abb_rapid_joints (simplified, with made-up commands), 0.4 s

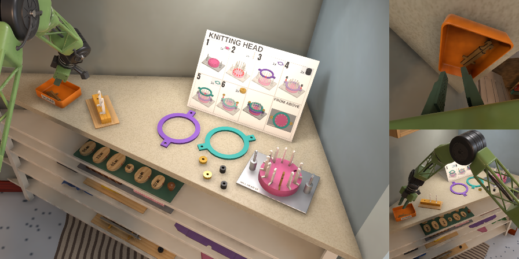R joints 8 52 85 50 38 -133, 1043 -14 61, 30 44 -85, -95 13 -27, 30. Torso joints 618. Camera -193 -433 1004, 71 -7 -70, -5 -100 5
MoveAbsJ [7.5,51.7,85.3,49.9,38.2,-132.6], v10, fine, tool0;
g_MoveTo 30.0;
Set_torso [618.3];

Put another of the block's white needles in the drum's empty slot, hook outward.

MoveAbsJ [7.5,50.3,84.7,46.9,39.6,-129.9], v80, fine, tool0;
